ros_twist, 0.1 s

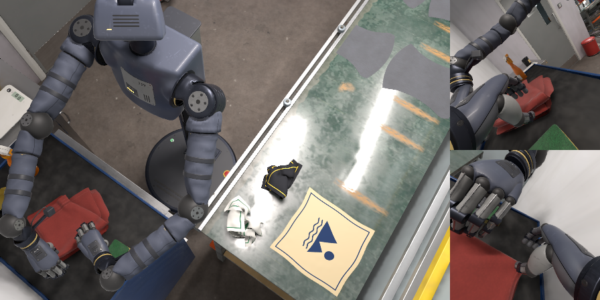R 689 46 246, 0 0 -100, 33 94 0, 46, tips 15 16 124, 21 77 125, 4 77 125, -13 78 122, -28 80 109. L 557 91 245, -15 -46 -87, 27 83 -49, 45, tips 14 -17 125, 21 -77 125, 4 -77 125, -12 -78 121, -27 -80 109. Base. Camera 518 609 1581, -31 -22 -92, -55 84 -2

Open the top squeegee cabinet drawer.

right_twist: {linear: {x: -0.010, y: -0.004, z: 0.108}, angular: {x: -0.02, y: -0.01, z: -0.30}}
right_gripper: {position: 0.046}
right_thumb: {thumb_x: 0.000, thumb_y: 0.000, thumb_z: 0.000}
right_index: {index_x: 0.000, index_y: 0.000, index_z: 0.000}
right_middle: {middle_x: 0.000, middle_y: 0.000, middle_z: 0.000}
right_ring: {ring_x: 0.000, ring_y: 0.000, ring_z: 0.000}
right_little: {little_x: 0.000, little_y: 0.000, little_z: 0.000}
left_twist: {linear: {x: -0.012, y: 0.064, z: 0.101}, angular: {x: 0.34, y: -0.05, z: 0.23}}
left_gripper: {position: 0.046}
left_thumb: {thumb_x: 0.000, thumb_y: 0.000, thumb_z: 0.000}
left_index: {index_x: 0.000, index_y: 0.000, index_z: 0.000}
left_middle: {middle_x: 0.000, middle_y: 0.000, middle_z: 0.000}
left_ring: {ring_x: 0.000, ring_y: 0.000, ring_z: 0.000}
left_little: {little_x: 0.000, little_y: 0.000, little_z: 0.000}
cmd_vel: {linear: {x: 0.000, y: 0.000}, angular: {z: 0.00}}
